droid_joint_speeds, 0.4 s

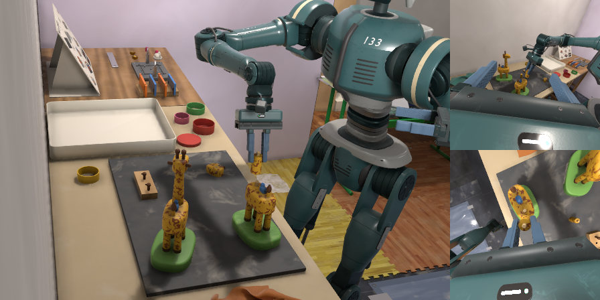R joints 79 24 -83 105 -105 76 18, 441 18 210, 16 30 -94, 89 -46 0, 23. L joints -16 33 57 134 -56 79 -45, 299 296 403, 56 -83 -7, -83 -54 -13, 110. Torso joints 463. Base. Camera 1291 849 845, -59 -66 -46, -78 63 9

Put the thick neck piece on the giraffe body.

[0.00, -0.15, -0.02, -0.16, -0.04, -0.02, -0.01, 1.00, 0.00, 0.00, 0.00, 0.00, 0.00, 0.00, 0.00, 0.00, 0.000, 0.000, 0.000, 0.000]
